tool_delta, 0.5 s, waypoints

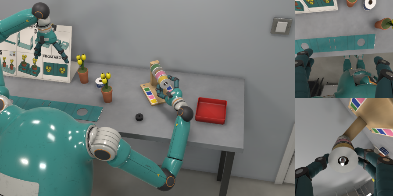R 59 1149 1404, -35 0 94, -67 70 -25, 50, tips 0 -36 145, 12 31 146, -12 32 146. L -457 983 1398, 0 100 0, 95 0 -32, 126, tips 0 75 145, 12 -74 147, -12 -74 147. Base. Camera 1272, -1 66 75, 100 2 0

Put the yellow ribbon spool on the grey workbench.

R496503441496504499485t500513497i500489497m500490498 L500500500 B500500500
